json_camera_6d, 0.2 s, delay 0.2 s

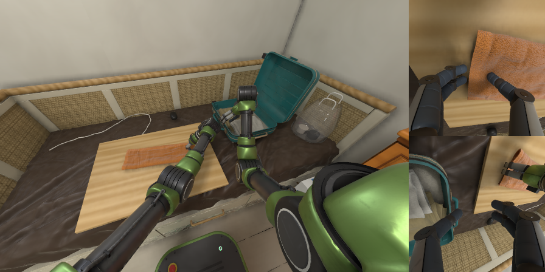R 136 -90 817, -49 49 72, -77 14 -62, 52, tips 0 -35 145, 12 34 147, -12 34 147. L -57 89 860, -12 60 79, -98 7 -20, 35, tips 0 27 145, 12 -26 146, -12 -25 146. Base. Head -18 46. Camera 722, 0 -69 -72
{"right": {"position": [0.136, -0.090, 0.817], "rotation": [0.407, 0.859, -0.311, -0.773, 0.142, -0.618], "gripper": 0.052, "thumb": [0.000, -0.035, 0.145], "index": [0.012, 0.034, 0.147], "middle": [-0.012, 0.034, 0.147]}, "left": {"position": [-0.057, 0.089, 0.860], "rotation": [0.177, 0.800, -0.574, -0.977, 0.070, -0.204], "gripper": 0.035, "thumb": [0.000, 0.027, 0.145], "index": [0.012, -0.026, 0.146], "middle": [-0.012, -0.025, 0.146]}, "base": [0.000, 0.000, 0.000], "head": [-0.313, 0.803]}

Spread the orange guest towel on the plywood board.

{"right": {"position": [0.136, -0.090, 0.817], "rotation": [0.407, 0.859, -0.311, -0.773, 0.142, -0.618], "gripper": 0.052, "thumb": [0.000, -0.035, 0.145], "index": [0.012, 0.034, 0.147], "middle": [-0.012, 0.034, 0.147]}, "left": {"position": [-0.057, 0.089, 0.860], "rotation": [0.177, 0.800, -0.573, -0.976, 0.069, -0.204], "gripper": 0.022, "thumb": [0.000, 0.019, 0.145], "index": [0.012, -0.019, 0.146], "middle": [-0.012, -0.019, 0.146]}, "base": [0.000, 0.000, 0.000], "head": [-0.313, 0.803]}
